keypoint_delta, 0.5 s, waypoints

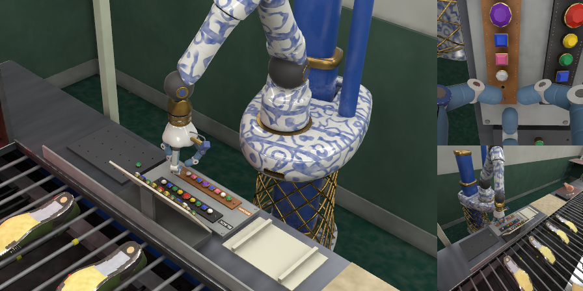R -82 1038 1376, 0 100 1, -95 0 -30, 19, tips 0 -18 132, 15 8 132, -15 9 132. Base. Camera 1068, 1 57 82, 100 -2 0

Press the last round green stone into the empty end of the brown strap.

R384500538497501509488499507t500499501i501501500m499501500 B500500500
